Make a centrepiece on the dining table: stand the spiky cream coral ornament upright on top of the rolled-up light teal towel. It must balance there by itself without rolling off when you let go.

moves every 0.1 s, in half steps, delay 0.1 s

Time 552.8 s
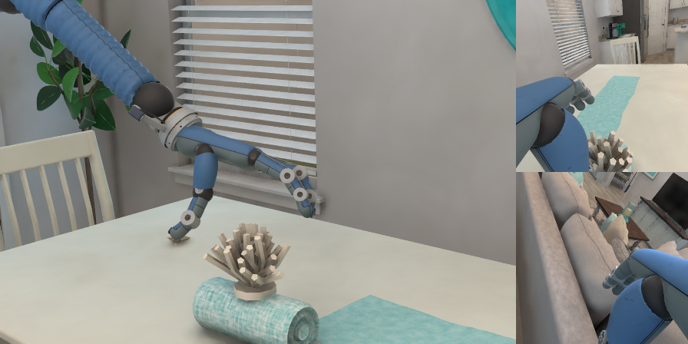C513 R228593602500600500499500400154t526483696i537667699m507668700r478668694e138462661 L488608613511589457402518511154t526546676i537304677m507303678r478303672e370498699

L478384511
L462390524
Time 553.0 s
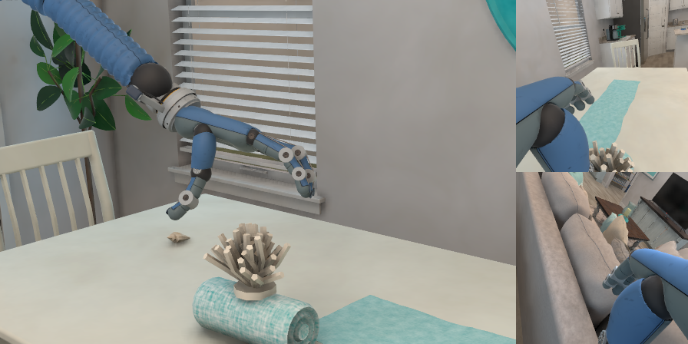C513 R228593602500600500499500400154t526483696i537667699m507668700r478668694e138462661 L487598613511589456402518511154t527546676i537304677m507303678r478303672e369491701

L447404534
L439426542
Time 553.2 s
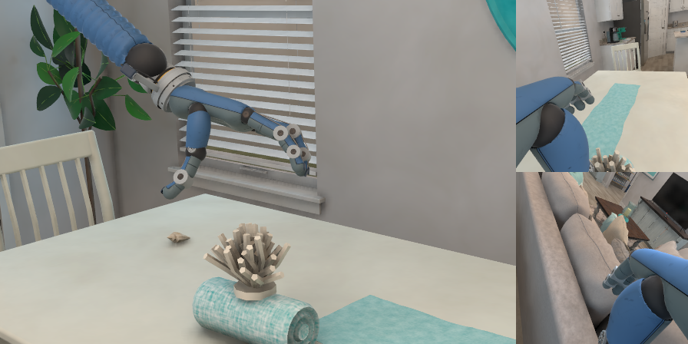C513 R228593602500600501499501400154t526483696i537667699m507668700r478668694e138462661 L484589615512589456402518511154t527546676i537304677m507303678r478303672e367482703

L441448541
L449470535
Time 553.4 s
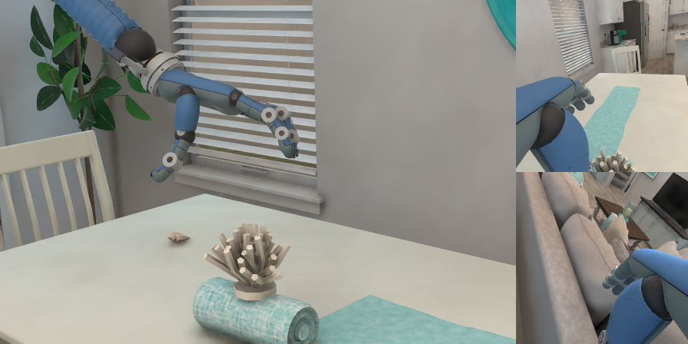C513 R227593602500600501499501400154t526483696i537667699m507668700r478668694e138462661 L480582619512589456402519511154t527546676i537304677m507303678r478303672e362472704

L462482528
L475492519
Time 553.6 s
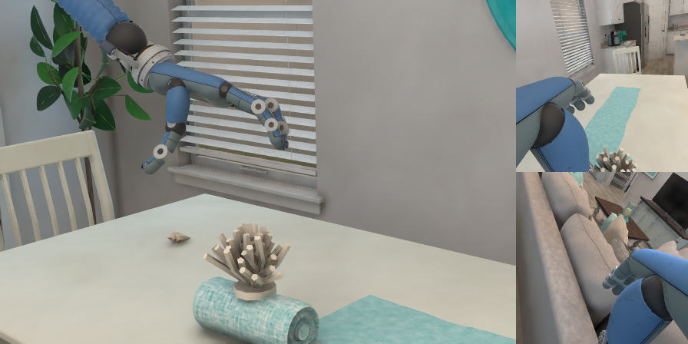C513 R227593602500600500499500400154t526483696i537667699m507668700r478668694e138462661 L476580622512589456402519511154t527546676i537304677m507303678r478303672e359466705

hold
hold
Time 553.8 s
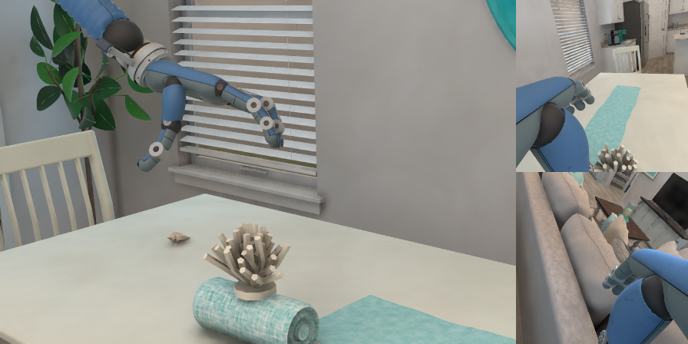C513 R228593602500600500499500400154t526483696i537667699m507668700r478668694e138462661 L474579624512589457402518511154t527546676i537304677m507303678r478303672e357463706

hold
hold
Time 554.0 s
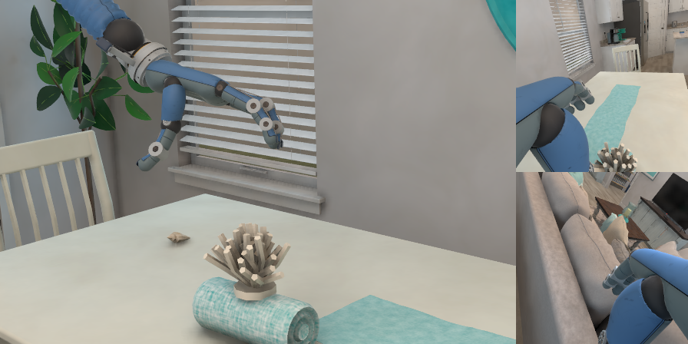C513 R228593602500600500499500400154t526483696i537667699m507668700r478668694e138462661 L474579624511590457402518512154t527546676i537304677m507303678r478303672e358463706

L496494501
hold
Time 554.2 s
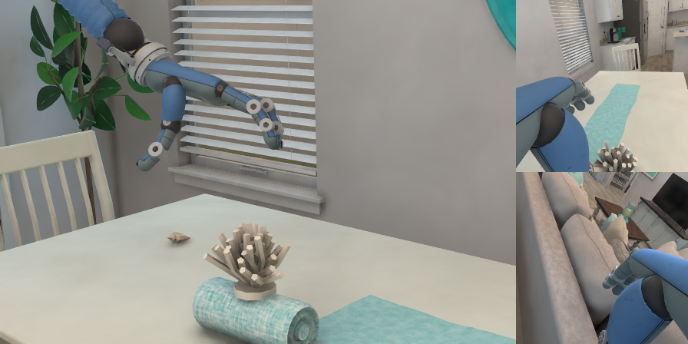C513 R228593602500600500499500400154t526483696i537667699m507668700r478668694e138462661 L474580624511590457402517512154t527546676i537304677m507303678r478303672e358463707

hold
hold
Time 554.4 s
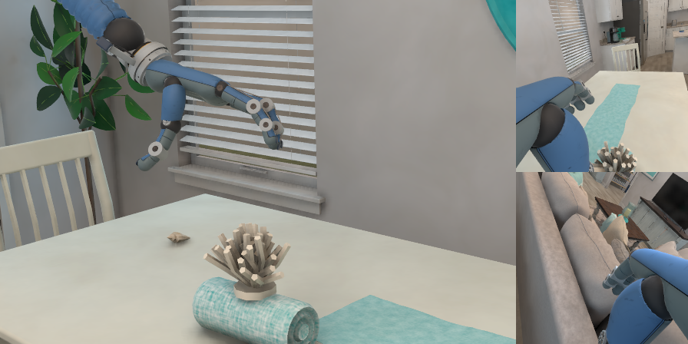C513 R227593602500600500499500400154t526483696i537667699m507668700r478668694e138462661 L474579624510590457402517512154t527546676i537304677m507303678r478303672e358463707

hold
hold
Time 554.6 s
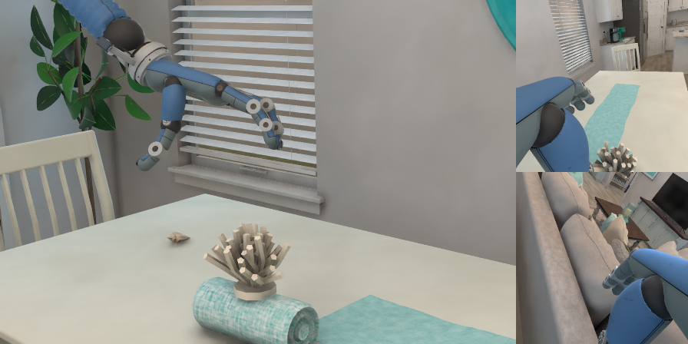C513 R227593602500600500499500400154t526483696i537667699m507668700r478668694e138462661 L474579624510590457402517512154t527546676i537304677m507303678r478303672e358463707

hold
hold
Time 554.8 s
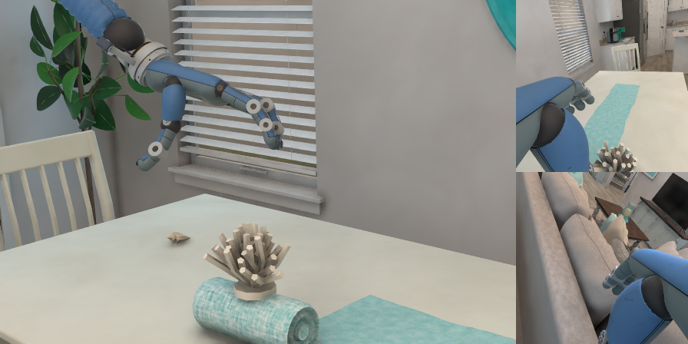C513 R227593602500600500499500400154t526483696i537667699m507668700r478668694e138462661 L474579624510590457402517512154t527546676i537304677m507303678r478303672e358463707

done
